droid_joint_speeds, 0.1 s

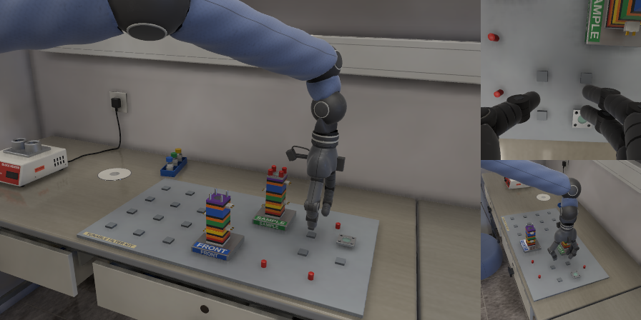R joints 109 57 -131 67 -71 19 76, 805 -739 105, -1 1 -100, 92 40 0, 55, tips 0 -40 177, 15 38 178, -15 38 178. Torso joints 673. Base. Camera 77 -1228 552, 65 68 -34, 73 -68 2

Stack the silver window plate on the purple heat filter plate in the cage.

[-0.40, -0.43, -0.04, -0.98, 0.10, 0.43, -0.40, 0.64, 0.000, 0.000, 0.000, 0.000, 0.000, 0.000, 0.000, 0.000, 0.000, 0.000, 0.000, 0.000, 0.00]
